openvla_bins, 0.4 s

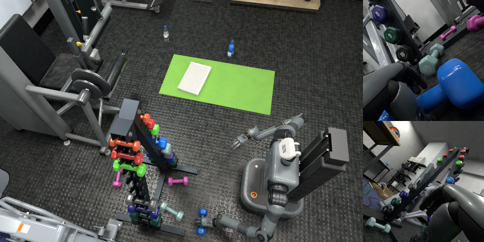R 426 222 2037, -62 71 34, -54 -7 -84, 50, tips 17 14 123, 27 80 124, 6 79 124, -13 40 66. L 154 822 2069, -41 45 79, 91 24 33, 53, tips 17 -12 123, 27 -81 125, 6 -81 125, -13 -40 67. Base. Camera 2234, -4 -51 -86

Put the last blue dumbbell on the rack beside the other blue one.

128 128 128 128 128 128 131 128 128 128 128 128 128 128 128 128 128 128 128 128 128 128 129 129 128 129 128 125 129 128 130 128 128 131 128 128 128 128 128 128 128
